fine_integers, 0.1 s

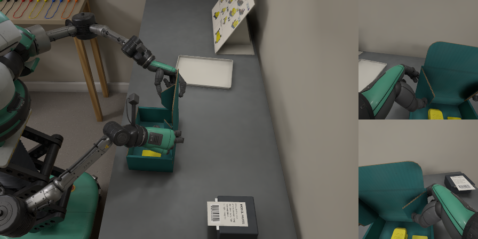R 653 -104 160, 18 67 -72, 96 -28 -2, 25, tips 14 25 124, 23 64 126, 6 66 126, -10 41 60, -22 40 54. L 651 77 161, 20 -67 -72, -96 -28 -1, 51, tips 15 -13 124, 24 -78 126, 7 -78 126, -10 -41 66, -22 -39 60. Base. Camera 703 -790 973, -2 68 -73, 100 2 -1
65251,-10387,16041,-20399,-15254,-8104,2523,1380,2468,12431,2311,6378,12550,621,6604,12614,-989,4140,6007,-2156,4040,5423,65090,7721,16138,20478,-15326,8381,5080,1529,-1254,12406,2406,-7837,12573,675,-7830,12573,-982,-4057,6599,-2172,-3911,5959,0,0,0

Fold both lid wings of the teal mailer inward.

64563,-11961,16103,-20763,-14884,-8252,5707,1534,680,12331,2312,7990,12494,621,8132,12458,-993,4149,6122,-2165,4040,5727,64359,9153,16144,20888,-14917,8543,5248,1595,-1154,12401,2398,-7780,12589,671,-7847,12569,-983,-4056,6610,-2151,-3918,5898,7,2,0
